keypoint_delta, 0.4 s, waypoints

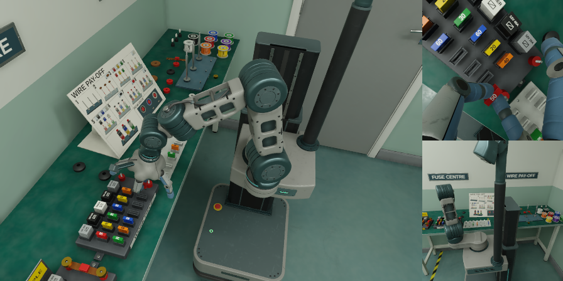R -183 762 574, -25 96 10, 26 -4 97, 1, tips 0 -10 156, 98 0 155, 0 10 156, -98 0 155. Base. Camera 869, 3 70 71, 100 -5 0

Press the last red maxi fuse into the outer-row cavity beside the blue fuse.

R479512431499499504497500495t500524483i500500500m500464470r500500500 B500500500
